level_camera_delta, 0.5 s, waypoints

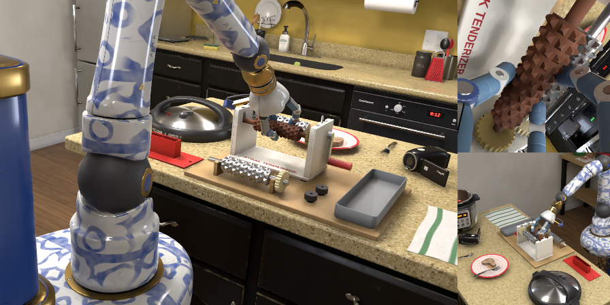R 148 315 1085, 37 73 57, 39 -68 62, 42, tips 0 -28 152, 23 19 150, -23 18 150. Base. Camera 438, 3 34 94, 100 -8 0

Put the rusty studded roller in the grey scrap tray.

R505422496493491498485t500523493i498488498m504488498 B500500500
